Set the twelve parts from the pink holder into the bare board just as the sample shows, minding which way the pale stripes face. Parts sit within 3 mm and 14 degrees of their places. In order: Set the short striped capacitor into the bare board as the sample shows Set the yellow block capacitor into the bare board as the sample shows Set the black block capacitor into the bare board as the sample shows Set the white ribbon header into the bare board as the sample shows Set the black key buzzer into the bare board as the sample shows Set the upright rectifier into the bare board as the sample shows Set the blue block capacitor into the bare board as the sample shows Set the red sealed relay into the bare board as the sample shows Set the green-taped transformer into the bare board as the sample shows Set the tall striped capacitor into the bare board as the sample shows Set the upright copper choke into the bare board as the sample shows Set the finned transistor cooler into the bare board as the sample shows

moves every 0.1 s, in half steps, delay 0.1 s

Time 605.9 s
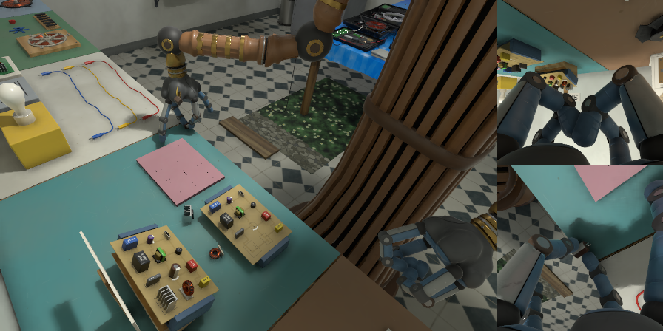C545 R459658459510599492422512561013t500484679i616500677m501517678r384500677e551581454 L574629305424563483559554440000t500506597i505495608m500487626r491504619e715553350

Rt500491500i509500496m500508500r491500496 Lt500503564i504504420r496494406
Ri517500491r483500491 Lt500503565i504503421m501504399r495494404
Ri517500490m500505500r483500490 Lt500503564i502504418m501502401r499494404
Ri516500489r486500490 Lt500503565i502504419m501500399r497494406
R498504501498502501500i514500489r488500491 Lt500503564i503504419r495494404
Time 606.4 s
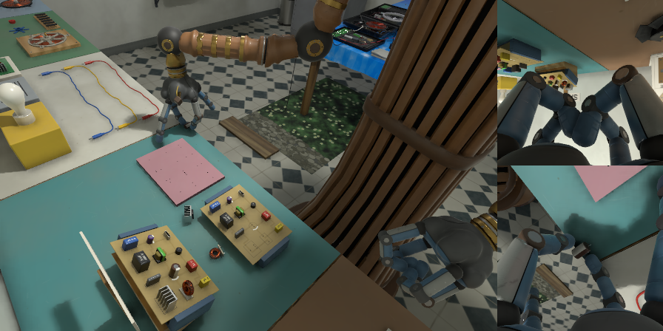C545 R459659459510599492422512561030t500475679i630500669m501525678r369500670e551581454 L574629305424563483559554440000t500506597i505495608m500487626r491504619e715553350

R501502502495504510500i511500492r489500491 Lt500503565i502504418m501504399r494494404
R503500503493508520500m499500501 Lt500503564i500504421m501502401r499494404
R509498505489510528500i503500498 Lt500503565i502504418m501500399r497494406
R512496508483512533500r498500498 Lt500503564m501499399r495494404
R512498508479512534500 Lt500503565i505505420m501504399r500494404
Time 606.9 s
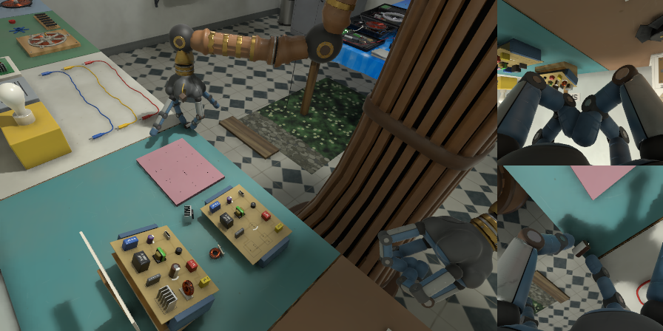C545 R460658459496599487424505565031t500475679i646500658m500526679r355500658e562583457 L574629305424563483559554440000t500506597i505495608m500487626r491504619e715552350

R512502508476510533500 Lt500503564i503504421m501502401r497494406
R514504509472508532500 Lt500503565i505504420m501500399r496494404
R514504509472508532500 Lt500503564i505505419r494494404
R514504509471506531500 Lt500503565i503504421m501504399r499494404
R514506509472504528500 Lt500503564i502504418m501502401r497494406
